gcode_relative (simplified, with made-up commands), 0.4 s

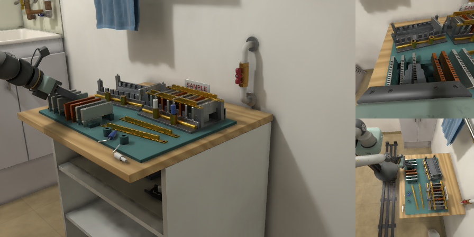R 464 -253 65, 83 0 -56, 0 -100 0, 9. Base. Camera -59 -1367 400, 62 71 -34, 75 -66 -2

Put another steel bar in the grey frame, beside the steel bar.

G91 G1 X-0.1 Y0.0 Z3.3 A0.0 B0.0 C0.0 S0.0
